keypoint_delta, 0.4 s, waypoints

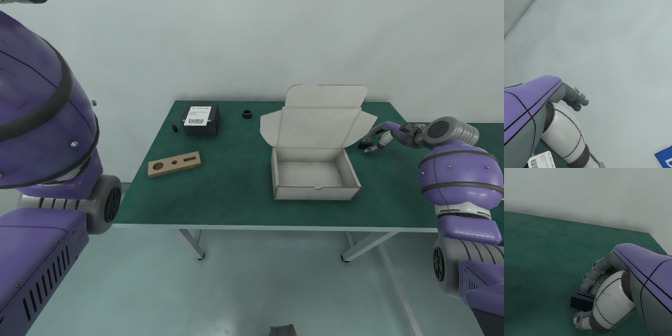R 401 439 466, -37 91 18, 29 -8 96, 27, tips 15 24 124, 24 66 125, 6 67 125, -10 40 65. L -171 3 325, 44 14 89, 90 -9 -43, 96, tips 15 12 123, 23 -106 124, 6 -106 125, -10 -40 66. Base. Camera 457, 0 77 64, 100 0 0

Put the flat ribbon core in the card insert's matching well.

R503494512497497481488504475t500504500i500500500m500499500r500500500 L501501499499499501498499500t500500500i500500500m500500500r500500500
